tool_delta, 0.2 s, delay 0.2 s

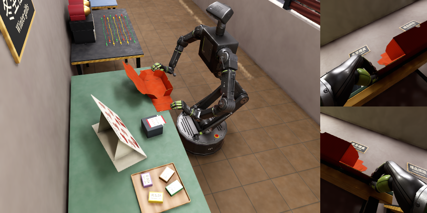R -20 1197 1743, -78 11 -62, -9 -99 -7, 0, tips 16 42 124, 21 56 126, 4 57 125, -12 57 121, -28 53 109. L 126 1194 1284, -98 17 8, 17 98 -9, 0, tips 16 -41 124, 21 -55 126, 4 -55 125, -13 -54 121, -28 -52 109. Base. Camera 1198, 2 68 73, 100 -3 0

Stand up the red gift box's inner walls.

R501515500512498471500t500508497i499492497m500498499r500499500l500499500 L502474497488497531500t501490496i500508497m500502499r501501500l500499500 B500500500
